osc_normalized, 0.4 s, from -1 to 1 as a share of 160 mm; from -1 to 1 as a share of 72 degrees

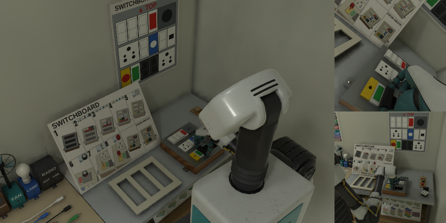R 453 -322 66, 0 0 -100, 99 12 0, 26, tips 14 19 124, 15 75 125, 7 45 62, -10 43 56, -22 41 51. Base. Camera -253 372 1051, 63 -46 -63, -59 -81 0

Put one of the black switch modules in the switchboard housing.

[-0.005, -0.002, 0.104, 0.000, 0.000, 0.000, 0.23, 0.004, -0.050, 0.000, -0.003, 0.046, 0.000, 0.000, -0.006, 0.038, 0.001, -0.016, 0.025, -0.002, -0.006, 0.019, 0.000, 0.000, 0.000]
